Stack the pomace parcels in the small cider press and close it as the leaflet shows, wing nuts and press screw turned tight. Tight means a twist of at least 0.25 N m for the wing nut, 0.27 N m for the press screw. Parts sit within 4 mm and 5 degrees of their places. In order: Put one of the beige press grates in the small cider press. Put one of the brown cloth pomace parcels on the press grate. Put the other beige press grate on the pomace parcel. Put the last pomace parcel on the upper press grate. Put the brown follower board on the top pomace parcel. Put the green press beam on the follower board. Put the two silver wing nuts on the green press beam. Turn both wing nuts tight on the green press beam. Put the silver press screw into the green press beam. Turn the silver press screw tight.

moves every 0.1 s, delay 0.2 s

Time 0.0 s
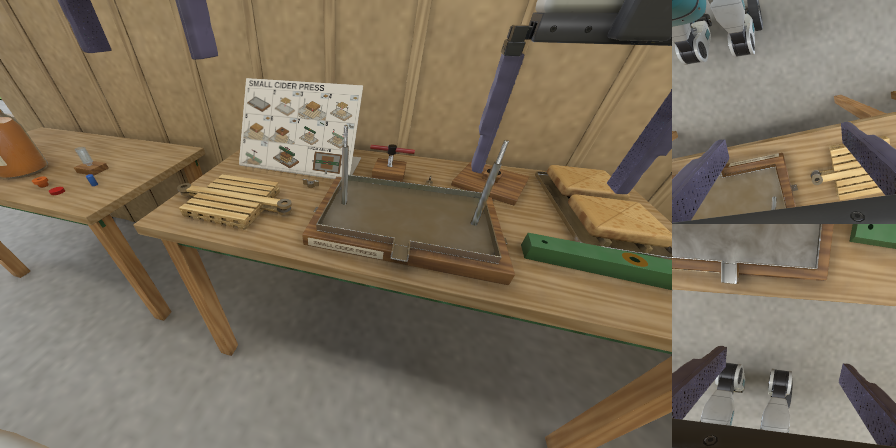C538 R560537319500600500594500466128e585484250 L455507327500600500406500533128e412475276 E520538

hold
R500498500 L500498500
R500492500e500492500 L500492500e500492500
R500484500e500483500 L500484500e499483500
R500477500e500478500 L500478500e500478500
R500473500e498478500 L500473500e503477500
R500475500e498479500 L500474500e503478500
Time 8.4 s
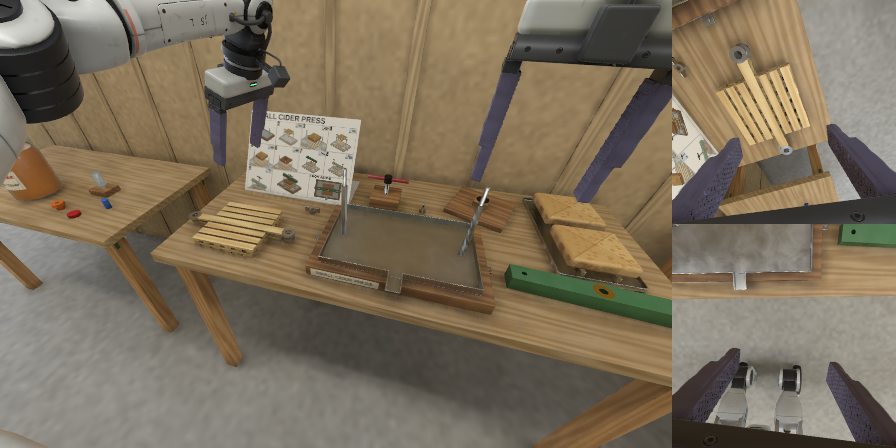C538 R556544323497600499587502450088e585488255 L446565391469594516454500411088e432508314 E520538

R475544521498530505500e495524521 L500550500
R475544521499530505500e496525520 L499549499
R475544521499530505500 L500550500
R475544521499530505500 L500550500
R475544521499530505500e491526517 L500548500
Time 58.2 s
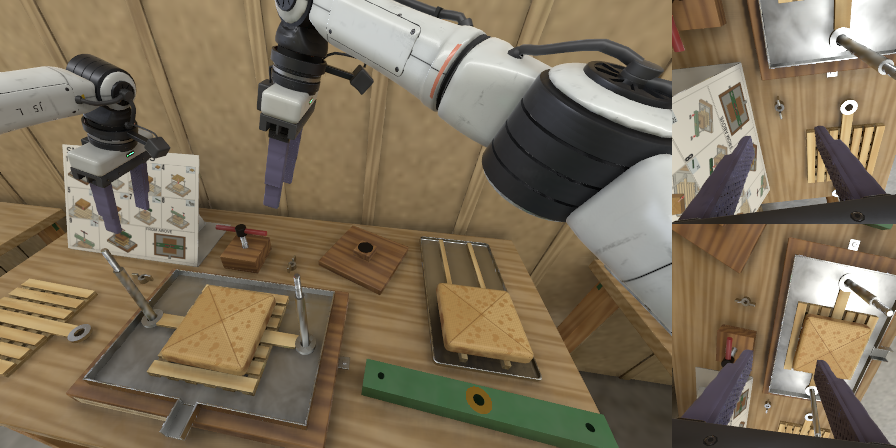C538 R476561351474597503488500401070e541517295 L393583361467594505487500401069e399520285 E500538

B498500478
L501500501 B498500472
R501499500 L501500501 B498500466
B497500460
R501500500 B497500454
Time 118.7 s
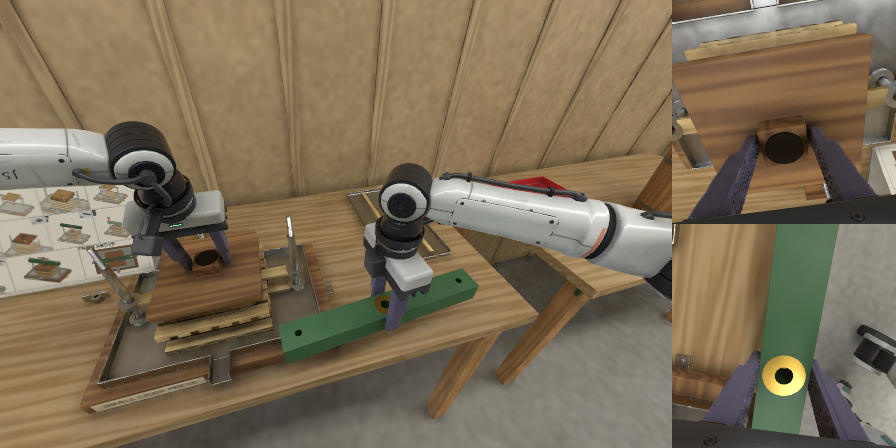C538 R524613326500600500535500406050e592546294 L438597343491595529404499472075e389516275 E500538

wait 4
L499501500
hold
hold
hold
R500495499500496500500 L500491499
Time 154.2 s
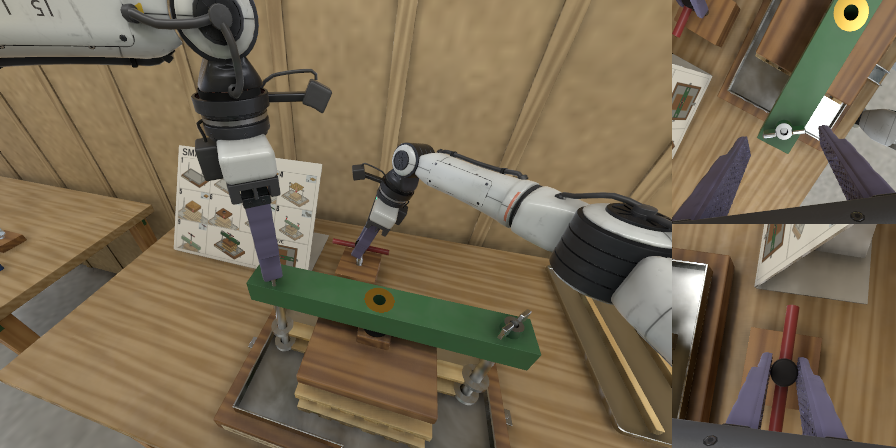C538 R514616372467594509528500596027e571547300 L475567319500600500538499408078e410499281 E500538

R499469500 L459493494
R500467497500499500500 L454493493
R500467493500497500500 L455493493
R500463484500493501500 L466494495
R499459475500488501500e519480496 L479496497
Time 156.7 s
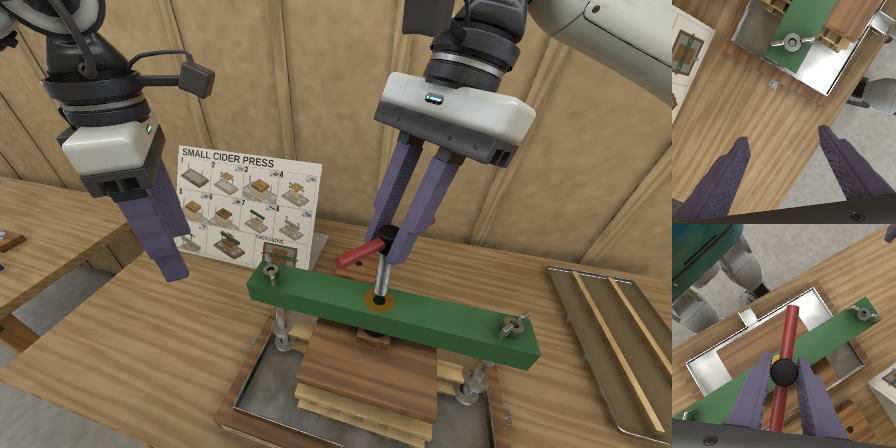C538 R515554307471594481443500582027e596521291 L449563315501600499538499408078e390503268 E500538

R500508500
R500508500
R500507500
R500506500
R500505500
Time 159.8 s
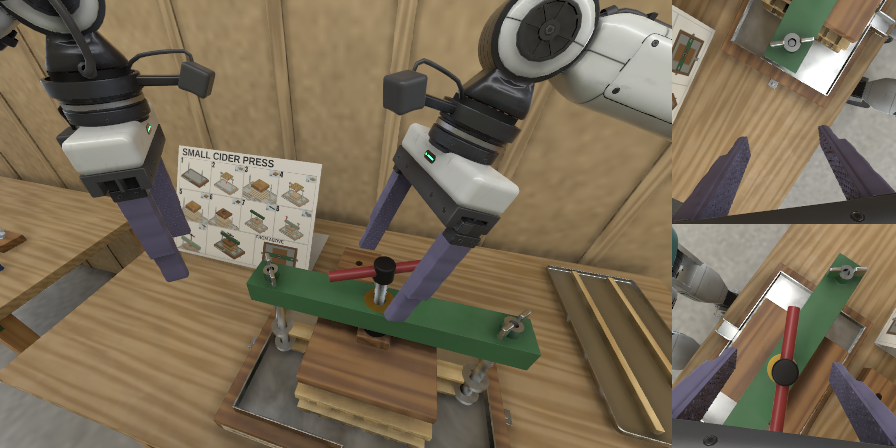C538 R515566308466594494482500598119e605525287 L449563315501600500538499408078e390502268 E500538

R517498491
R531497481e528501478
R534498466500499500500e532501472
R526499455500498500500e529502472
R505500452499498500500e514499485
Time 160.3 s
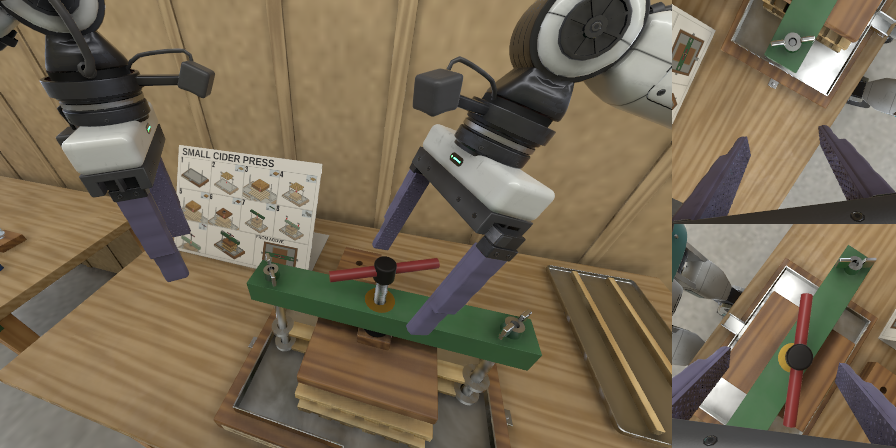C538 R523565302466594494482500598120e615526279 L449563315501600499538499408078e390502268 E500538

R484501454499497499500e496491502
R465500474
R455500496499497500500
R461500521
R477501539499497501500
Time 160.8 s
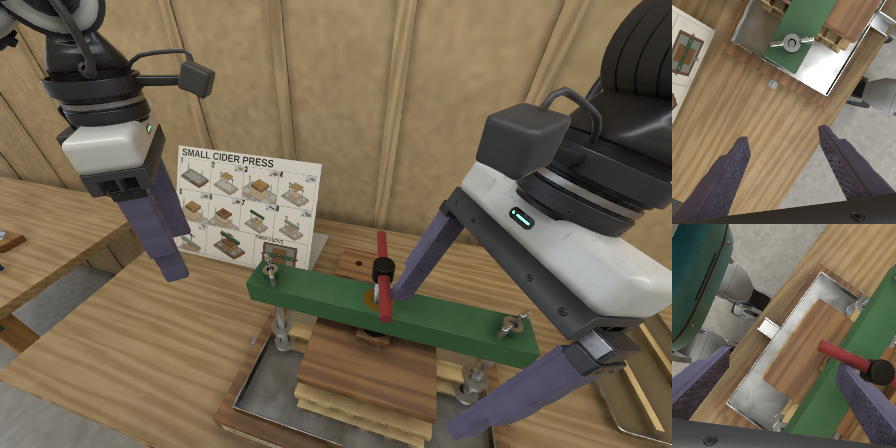C538 R518565283467594493479499598120e610522282 L449563315500600500538499408078e390502268 E500538

R503501545e495506505
R526501540500498501500
R543502519501498500500
R548502496
R536501473501499500500
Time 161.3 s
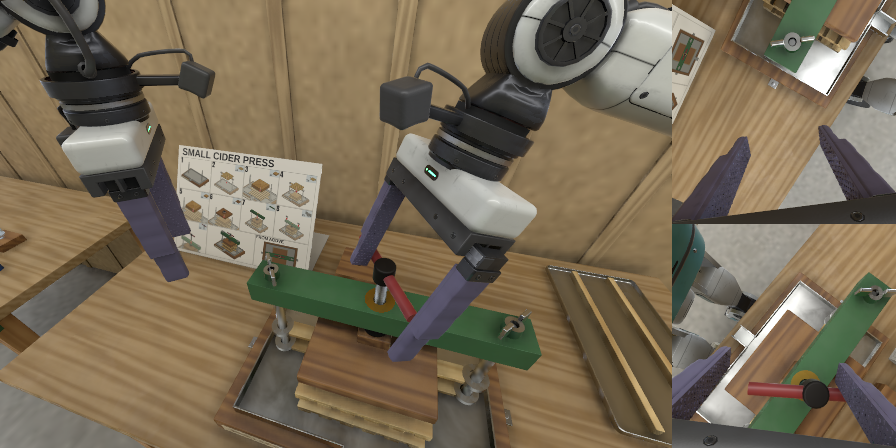C538 R517566301466594490474501597119e610526283 L449563315501600500538499408078e390502268 E500538

R517501458500498500500e522500477
R491501456499498499500e502493496
R470500467500498499500e483488515
R457500489e467489529
R457500513499497500500e462492531
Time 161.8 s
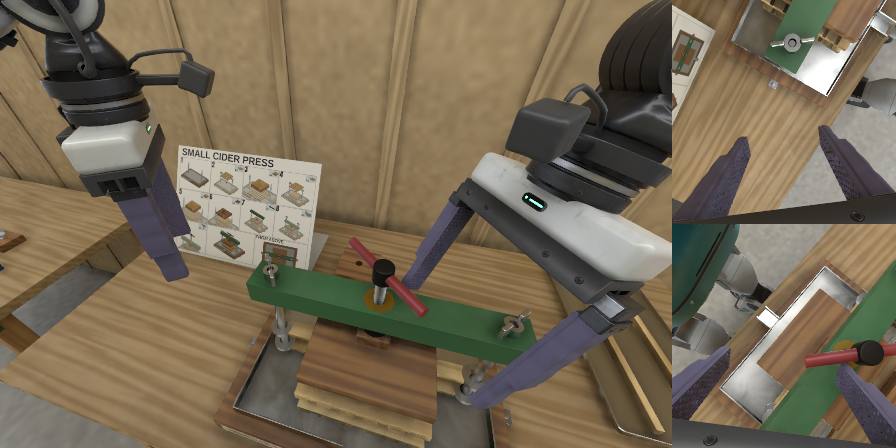C538 R527566287466594491472500596120e619526275 L449563315501600500538499408078e390503268 E500538

R473500534
R494501546500498501500
R519501542501498501500
R539502527501498501500
R547502503501499500500
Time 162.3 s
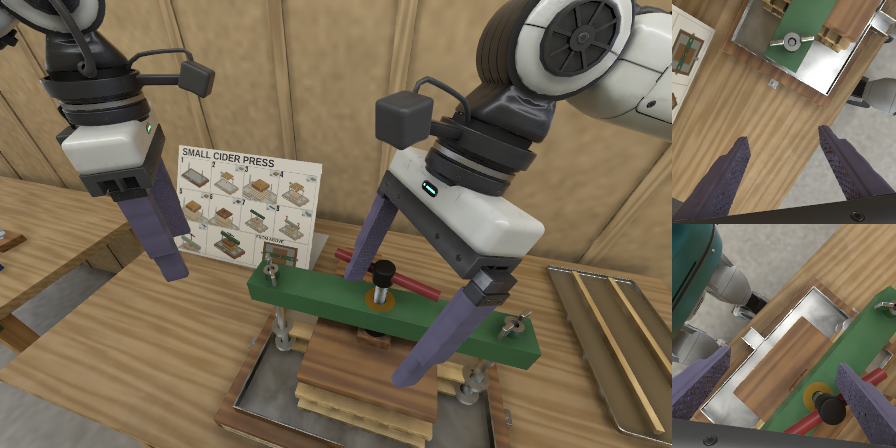C538 R513566297468594488467501594119e605525287 L449563315500600500538499408078e390502268 E500538

R542501479500498500500e536505469
R522501461e526498474
R500500454500498499500
R476500463
R459500482500498500500
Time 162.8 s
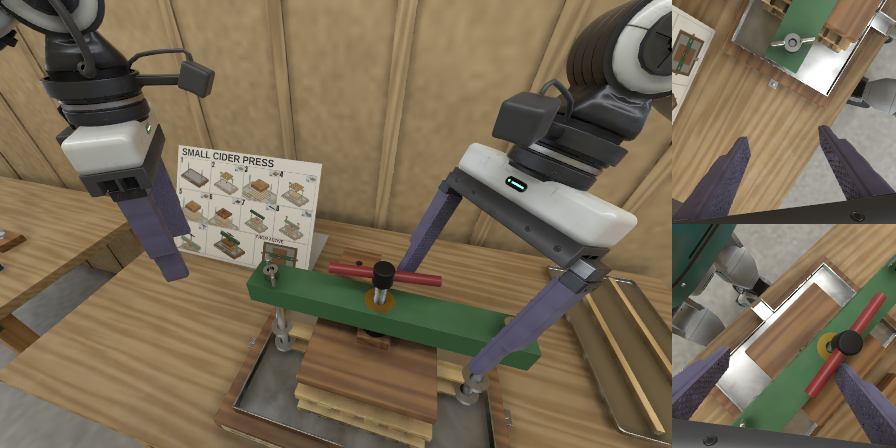C538 R530567293467594487464500593120e619528275 L449563315501600499538499408078e390502268 E500538

R456501507500497500500
R466501530500498500500
R488501543500498500500e482501514
R511501546500498501500e498504502
R534501532500498501500e519509488
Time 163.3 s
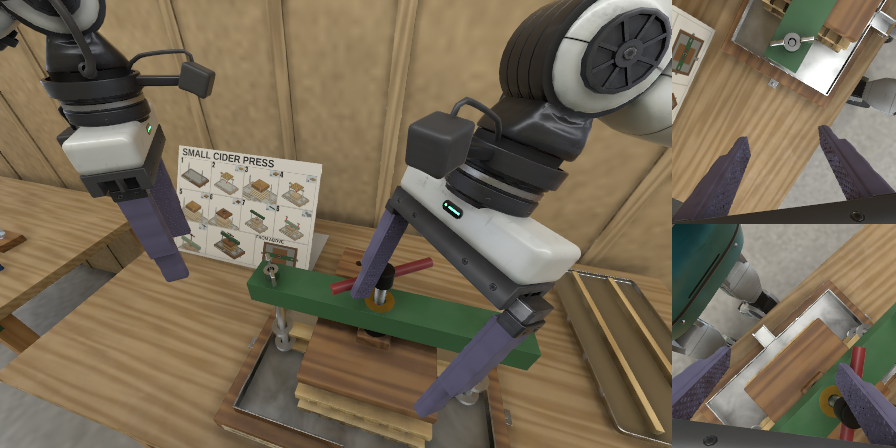C538 R512568291468594486460500592120e604525287 L449563315500600500538499408078e390502268 E500538

R547502512501499500500e530508478
R544502486501499500500
R530501465
R506501456500498499500
R483500458
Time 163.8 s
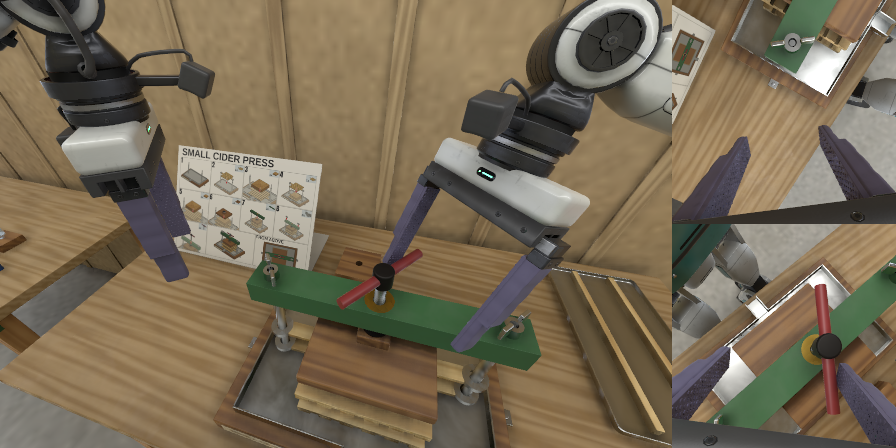C538 R530568297467593485457499590121e618529276 L449563315501600499538499408078e390502268 E500538

R463500476499497499500e477488521
R454500498499497500500
R462500523500497500500
R479500540
R505501546500498501500
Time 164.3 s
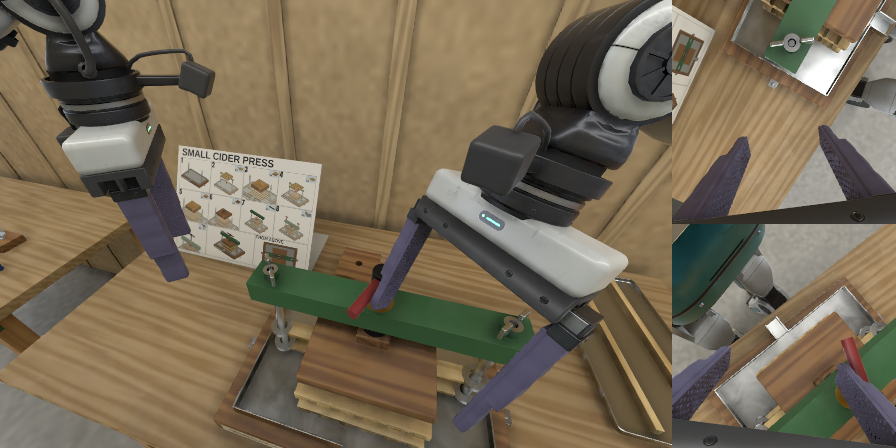C538 R517569286470594484453500589119e607525286 L449563315500600500538499408078e390502268 E500538

R528502538500498501500
R544502518501499501500e528506480
R547501494501499500500
R534501471500498500500
R514501457500498500500
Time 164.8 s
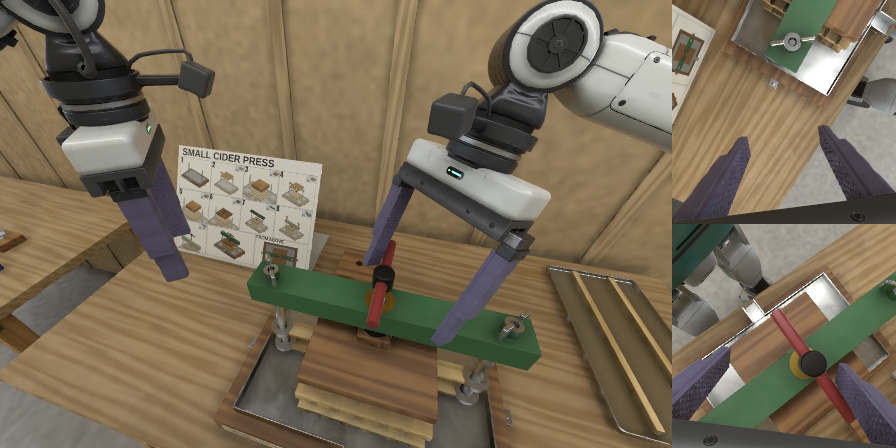C538 R527569302470594483450500587120e614529280 L449563315501600500538499408078e390502268 E500538

R489501456500498499500
R468500468499498499500e485492515
R457500492499497500500e468490528
R457500516499497500500e464493530
R474500536499497501500
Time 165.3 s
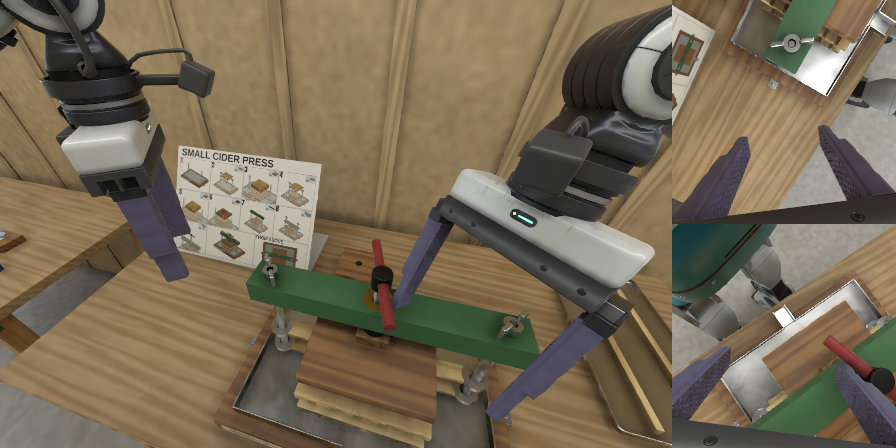C538 R524570284471594482447500585119e612527282 L449563315500600500538499408078e390502268 E500538

R495501546
R521502542501498501500
R537502530
R530501517
hold
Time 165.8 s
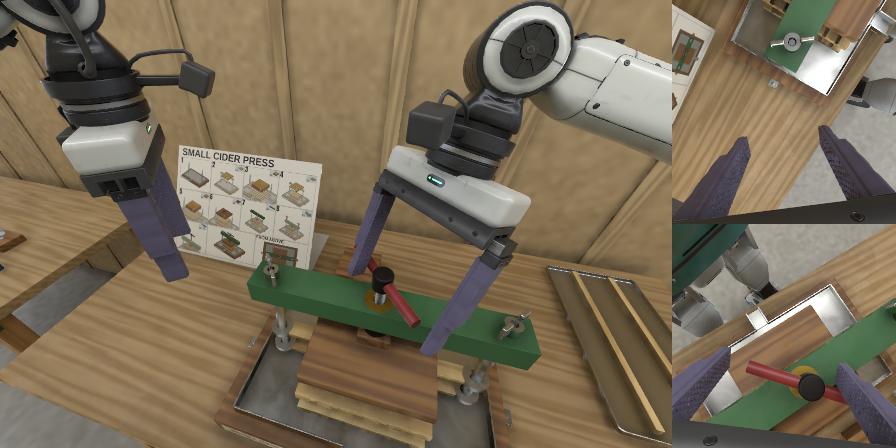C538 R521570303471594480443501582119e607529286 L449563315501600500538499408078e390502268 E500538

hold
hold
hold
hold
R510500502e506498495
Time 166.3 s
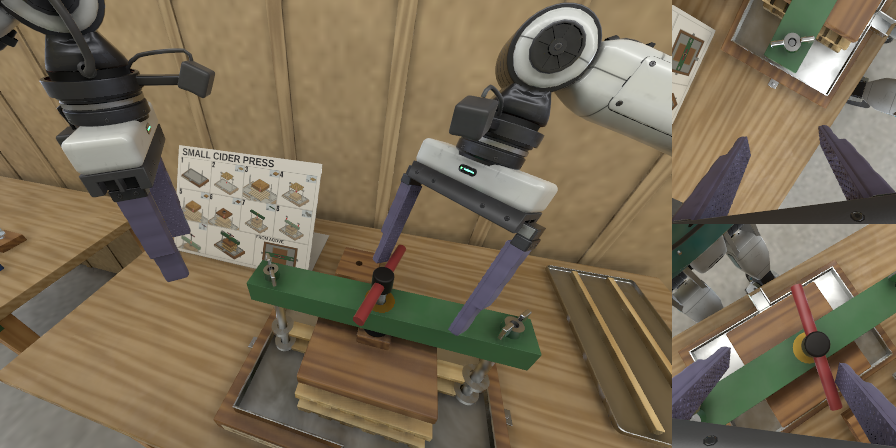C538 R526570305471594480444500583120e609530285 L449563315501600500538499408078e390502268 E500538

R519500503e511499491
R520501500500500500500e512501490
R515501496
R510500494
R508500493
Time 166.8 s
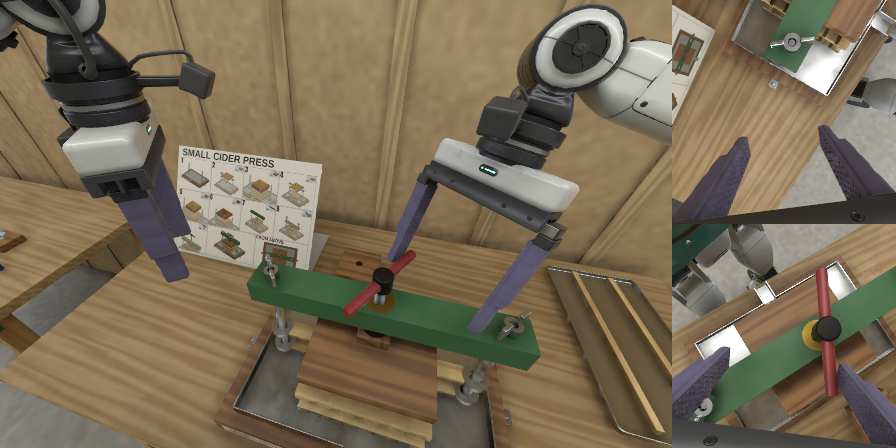C538 R533570305471594481443499582121e613530281 L449563315501600499538499408078e390503268 E500538

R507500492
R507500492
hold
hold
hold
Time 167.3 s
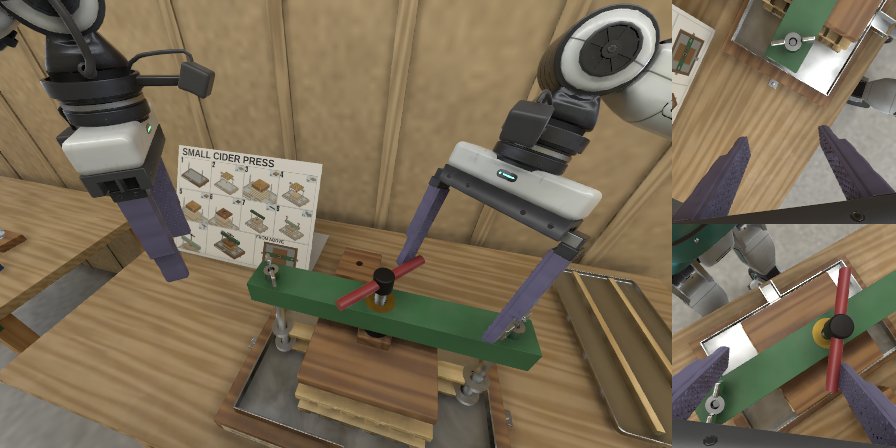C538 R534570303470594481443499582122e616530279 L449563315501600499538499408078e390502268 E500538

R501500501
R498497505
R497485506
R496473502
R498469487
R499472471e504485493
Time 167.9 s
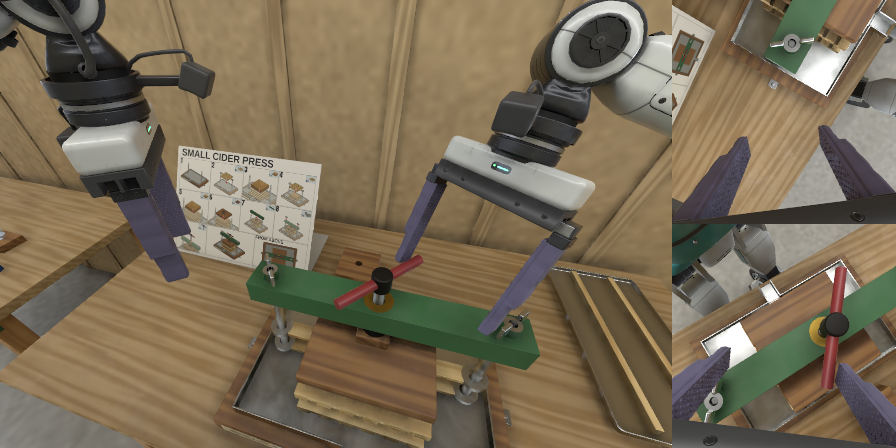C538 R533566305471594480443500582120e612527281 L449563315500600500538499408078e390502268 E500538

R500477463e508486489
R500482462e508489489
R500487470
R500491480
R500496490
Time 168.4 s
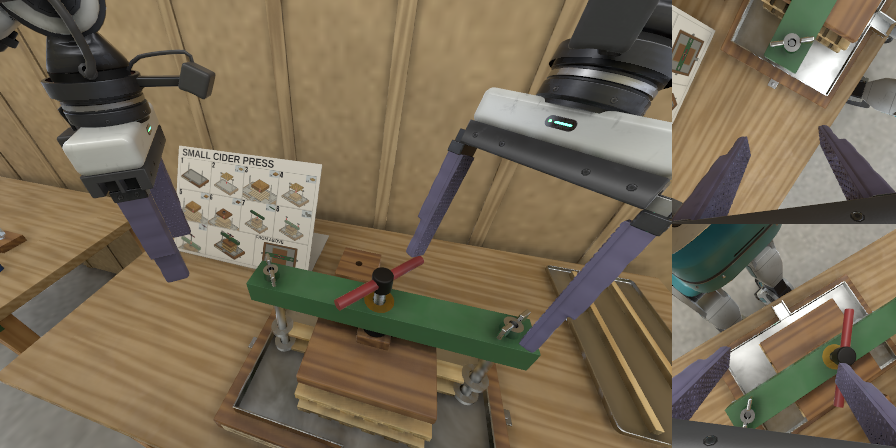C538 R533554291471594481444500583120e615522277 L449563315501600499538499408078e390503268 E500538

hold
hold
hold
hold
hold
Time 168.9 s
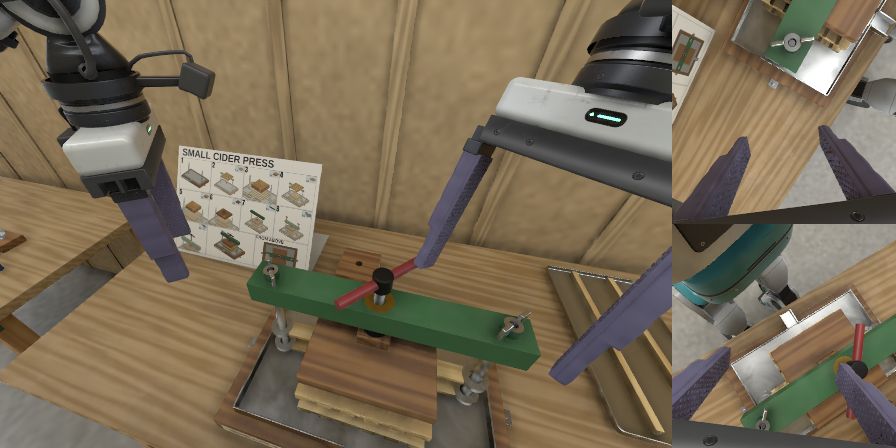C538 R533551286471594480443500583120e616521276 L449563315501600499538499408078e390503268 E500538

hold
hold
hold
hold
hold
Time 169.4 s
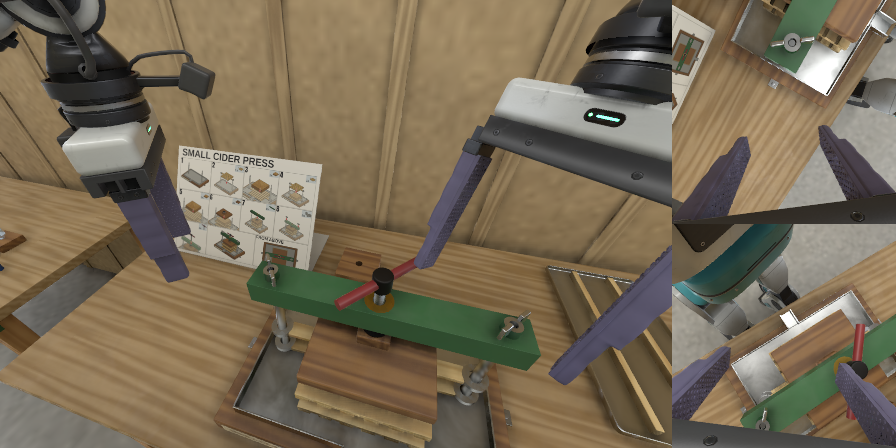C538 R533552286471594480443500582120e616521276 L449563315501600500538499408078e390503268 E500538

hold
hold
hold
hold
hold
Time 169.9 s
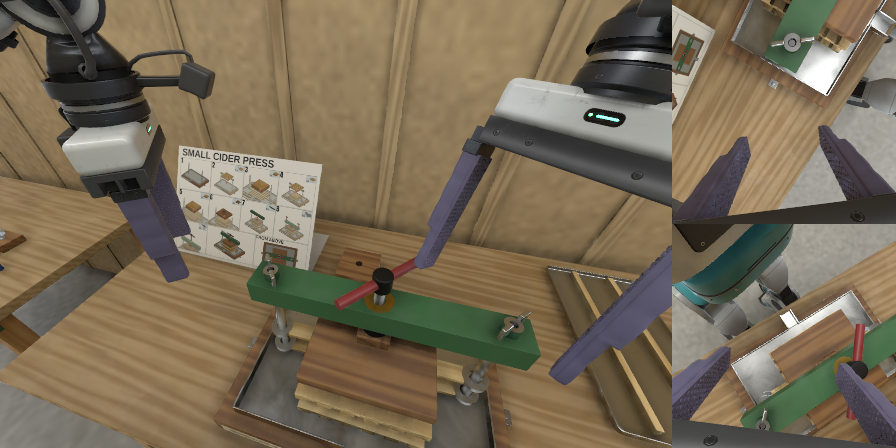C538 R533552286471594480443500582120e616521276 L449563315501600500538499408078e390503268 E500538

done
